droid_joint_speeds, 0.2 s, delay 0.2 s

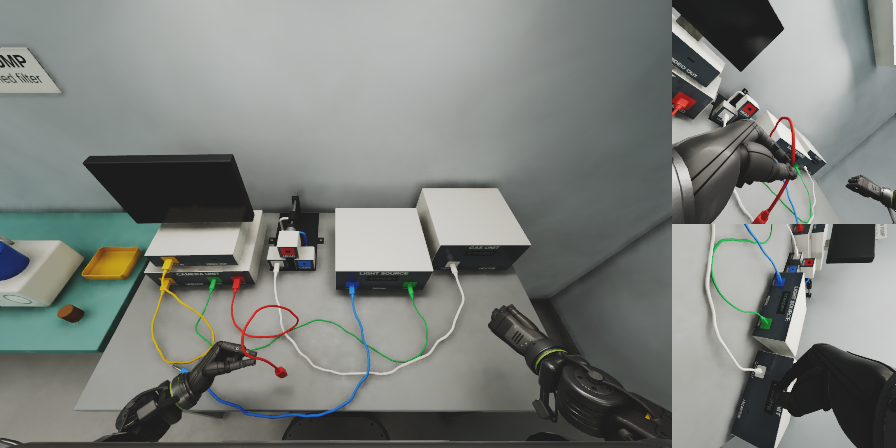R joints -66 65 14 131 -36 -27 30, 333 -371 1022, 58 -50 -64, 64 76 -1, 0, tips 12 34 103, 15 43 105, 5 37 57, -8 35 50, -18 34 46. L joints -40 22 7 102 -47 61 148, 256 172 1018, -1 -100 3, -100 1 -4, 0, tips 13 -34 106, 13 -46 106, 5 -38 52, -8 -36 47, -18 -35 43. Torso joints 924. Base. Head 0 50. Camera 127 -1 1590, 65 0 -76, 0 -100 0

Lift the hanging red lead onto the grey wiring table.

[0.01, 0.00, -0.01, 0.00, 0.00, 0.00, 0.00, 1.00, 0.000, 0.000, 0.000, 0.000, 0.000, 0.000, 0.000, 0.000, 0.000, 0.000, 0.000, 0.000, 0.000, 0.000, 0.000, 0.16, -0.33, -0.46, -0.01, -0.36, -0.33, -0.07, 1.00, 0.000, 0.000, 0.000, 0.000, 0.000, 0.000, 0.000, 0.000, 0.000, 0.000, 0.000, 0.000, 0.000, 0.000, 0.000, 0.001, 0.000, 0.000, 0.00, 0.00, 0.00]
